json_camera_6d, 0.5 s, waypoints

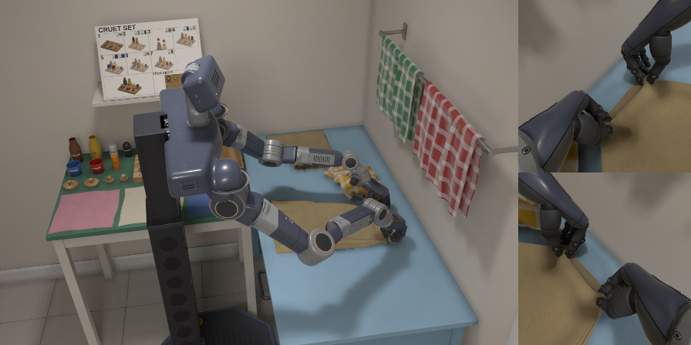R 475 228 1951, 1 73 68, 87 -35 35, 0, tips 16 38 124, 21 53 127, 2 52 126, -13 47 122, -27 49 110. L 459 154 2061, 5 90 44, -96 -7 26, 2, tips 15 -38 124, 22 -54 127, 4 -56 125, -13 -47 122, -28 -49 109. Base. Camera 2117, -4 -82 -57
{"right": {"position": [0.475, 0.228, 1.951], "rotation": [-0.495, -0.590, 0.637, 0.869, -0.346, 0.354], "gripper": 0.000, "thumb": [0.016, 0.038, 0.124], "index": [0.021, 0.053, 0.127], "middle": [0.002, 0.052, 0.126], "ring": [-0.013, 0.047, 0.122], "little": [-0.027, 0.049, 0.110]}, "left": {"position": [0.459, 0.154, 2.061], "rotation": [-0.265, 0.433, -0.862, -0.963, -0.073, 0.260], "gripper": 0.002, "thumb": [0.015, -0.038, 0.124], "index": [0.022, -0.054, 0.127], "middle": [0.004, -0.056, 0.125], "ring": [-0.013, -0.047, 0.122], "little": [-0.028, -0.049, 0.109]}, "base": [0.000, 0.000, 0.000]}

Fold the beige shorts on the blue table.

{"right": {"position": [0.476, 0.234, 1.951], "rotation": [-0.497, -0.579, 0.646, 0.868, -0.345, 0.358], "gripper": 0.000, "thumb": [0.020, 0.075, 0.105], "index": [0.018, 0.027, 0.115], "middle": [0.005, 0.038, 0.119], "ring": [-0.012, 0.047, 0.121], "little": [-0.027, 0.049, 0.110]}, "left": {"position": [0.458, 0.156, 2.066], "rotation": [-0.262, 0.436, -0.861, -0.964, -0.080, 0.254], "gripper": 0.000, "thumb": [0.020, -0.074, 0.104], "index": [0.018, -0.028, 0.114], "middle": [0.004, -0.047, 0.120], "ring": [-0.013, -0.047, 0.122], "little": [-0.028, -0.049, 0.109]}, "base": [0.000, 0.000, 0.000]}
